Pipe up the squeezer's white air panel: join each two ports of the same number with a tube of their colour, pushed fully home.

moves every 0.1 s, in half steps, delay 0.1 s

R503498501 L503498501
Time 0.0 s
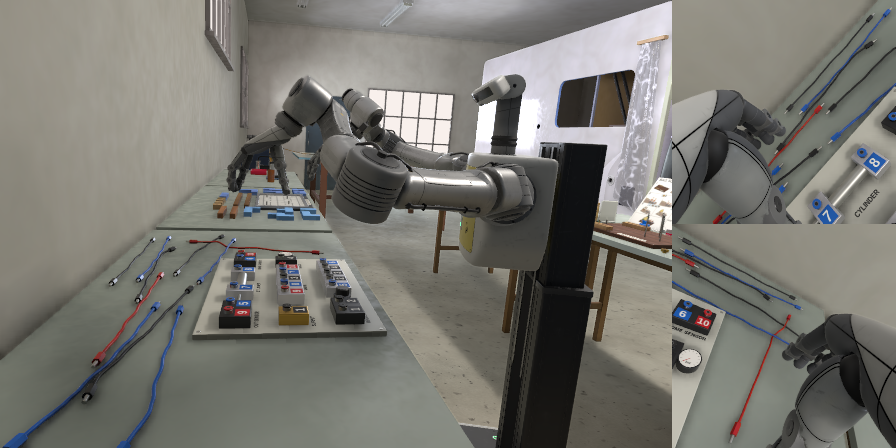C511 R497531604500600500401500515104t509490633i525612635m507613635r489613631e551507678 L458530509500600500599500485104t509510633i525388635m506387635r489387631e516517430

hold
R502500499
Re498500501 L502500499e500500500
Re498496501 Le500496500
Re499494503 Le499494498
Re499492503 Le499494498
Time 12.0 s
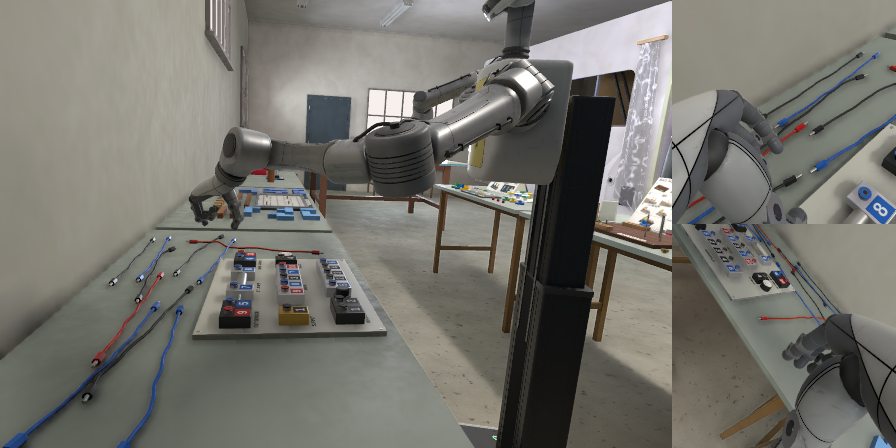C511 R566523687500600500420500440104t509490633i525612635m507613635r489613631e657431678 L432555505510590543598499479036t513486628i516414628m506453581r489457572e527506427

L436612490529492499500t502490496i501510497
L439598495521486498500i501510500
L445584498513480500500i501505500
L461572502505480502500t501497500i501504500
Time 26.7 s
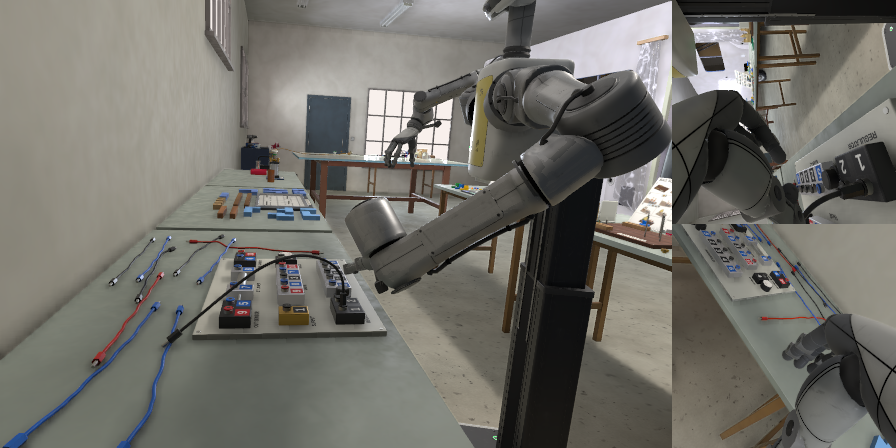C511 R567522687500600500420500440104t509490633i525612635m507613635r489613631e656431678 L516564467454559566420505440012t516469622i518429624m507453581r489457571e585491392

B500505497
B500515490
B501529480
B502542472
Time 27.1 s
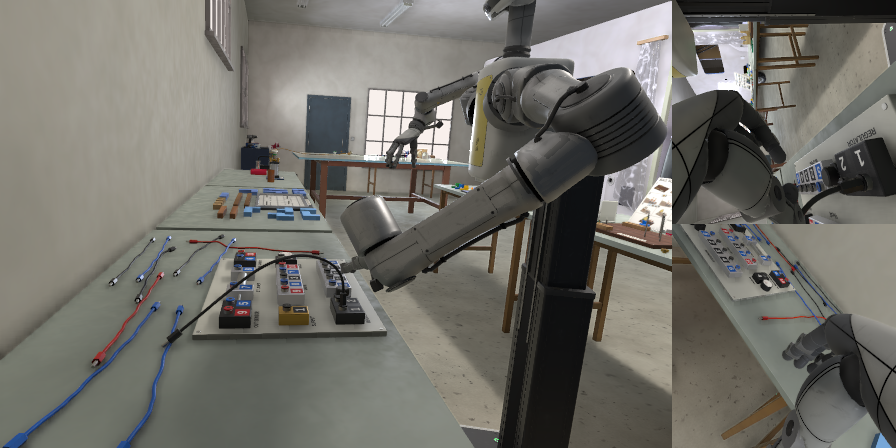C511 R569523686500600499419500442104t509490633i525612635m507613635r489613631e657431675 L514563466455559567419505441012t516469622i518429624m507453581r489457571e583491390

B503552466
B503558462
B503562459
B503561459
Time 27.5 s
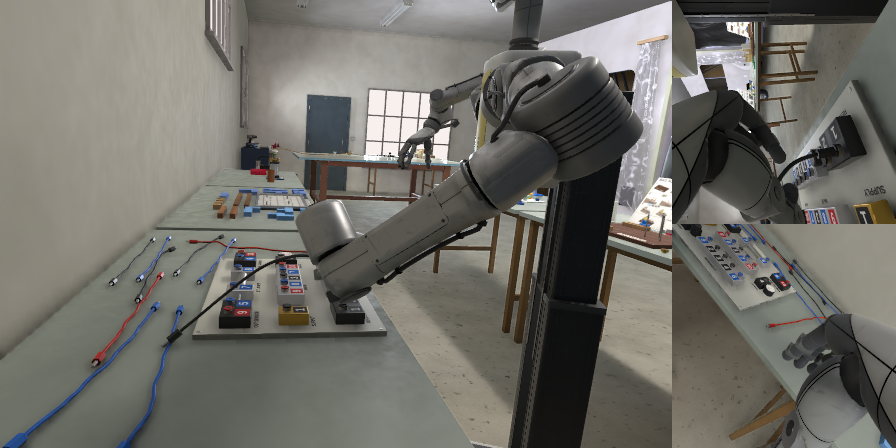C511 R579522666500600500413500451104t509490633i525612635m507613635r489613631e666431651 L501564454462559572414505450012t516469622i518429624m507453581r489457571e564491374

B504557462
B503549467
B502539473
B501527481
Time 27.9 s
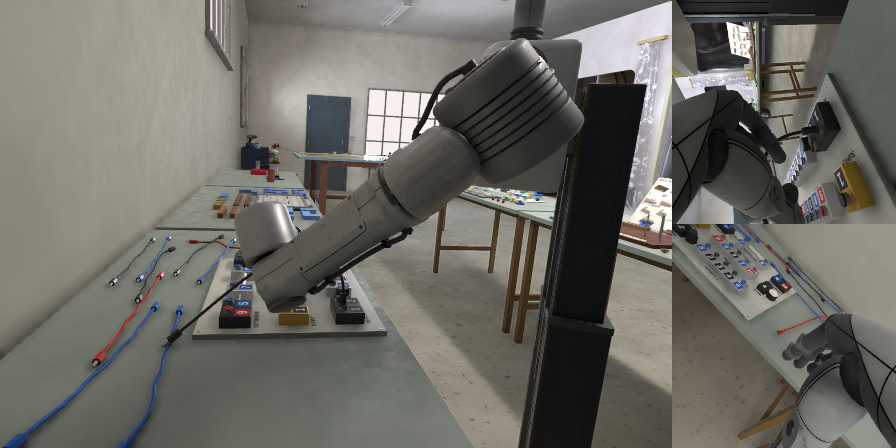C511 R587522647500600500408500461104t509490633i525612635m507613635r489613631e672431621 L487564445470559575409505460012t516469622i518429624m507453581r489457571e539491358

B500514491
hold
hold
hold
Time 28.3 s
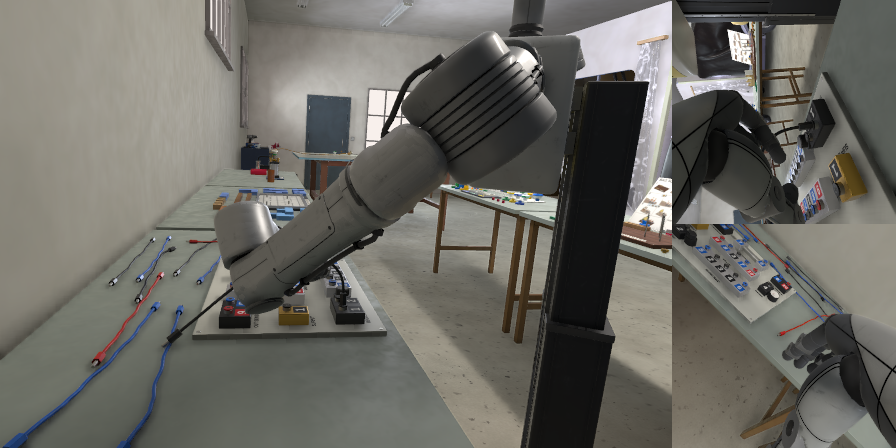C511 R589522643500600500407500463104t509490633i525612635m507613635r489613631e674431612 L484564443472559576408505462012t516469622i518429624m507453581r489457571e532491354

hold
hold
hold
hold
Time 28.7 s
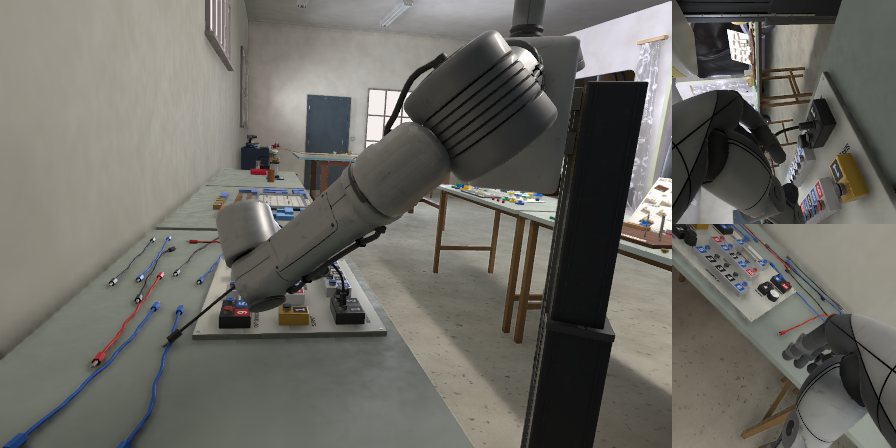C511 R589522644500600500407500463104t509490633i525612635m507613635r489613631e674431612 L484564443472559576408505462012t516469622i518429624m507453581r489457571e532491354

hold
hold
L496496500495510498500
L488494499487520496500
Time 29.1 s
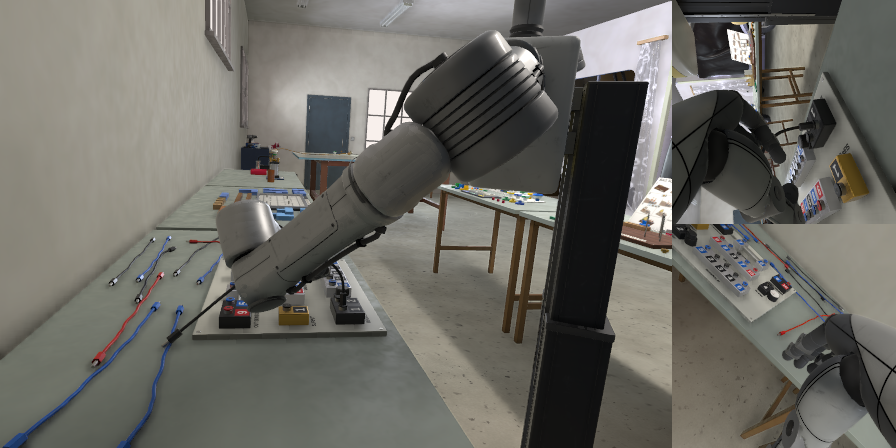C511 R590523644500600500407500463104t509490633i525612635m507613635r489613631e674431612 L484564443473559576407505463012t516469622i518429624m507453581r489457571e532491354

L479494499477528494500
L474494502470536495500
L468494503466544495500
L462496504461550497500
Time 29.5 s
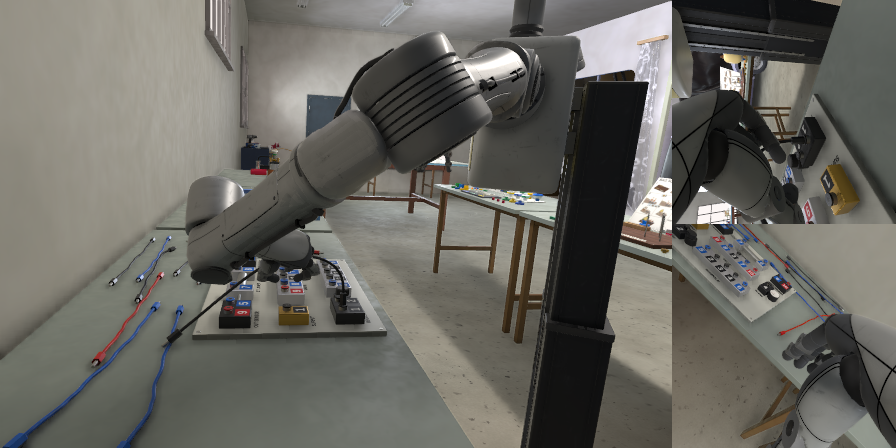C511 R589522644500600500407500463104t509490633i525612635m507613635r489613631e674431612 L480563443492572569401504484012t516469622i518429624m507453581r489457571e520490359

L454500506457554504500
L448506508457556508500
L438518511459556512500
L428532512462556514500
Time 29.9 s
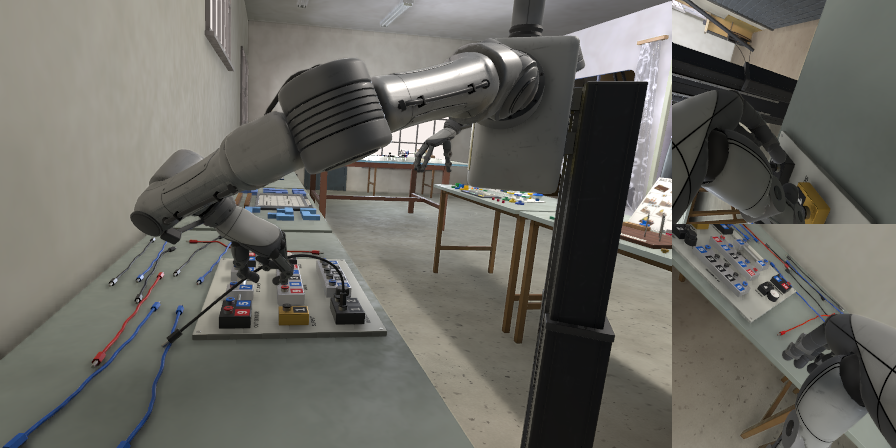C511 R589523644500600500407500463104t509490633i525612635m507613635r489613631e674431612 L470565443512589544403502523012t516469622i518429624m507453581r489457571e500494375

L415542514464558518500e413506616
L408544513466558522500e420490617
L409534510470554524500
L418524506472548525500
